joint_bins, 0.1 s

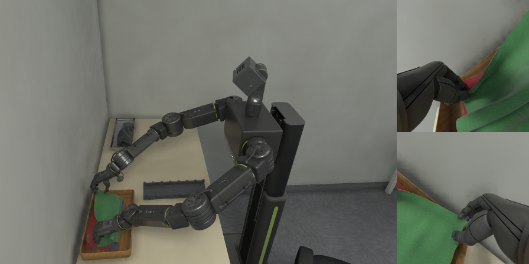R joints 76 0 -94 43 47 -50 61, 703 7 95, 7 1 -100, 100 0 7, 24, tips 13 21 104, 17 58 105, 4 58 105, -11 58 102, -23 60 92. L joints 73 37 -106 71 15 -30 92, 687 219 47, 31 -6 -95, -95 0 -31, 0, tips 13 -35 105, 18 -41 105, 3 -37 105, -11 -38 102, -23 -40 92. Torso joints 734. Base. Camera 479 1065 1069, -16 -84 -52, -99 14 7

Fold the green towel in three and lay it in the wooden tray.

127 127 128 126 128 129 128 78 128 128 128 128 128 128 128 128 128 128 128 128 128 128 128 131 127 125 127 136 129 124 0 128 128 128 128 128 128 128 128 128 128 128 128 128 128 128 128 128 128 128
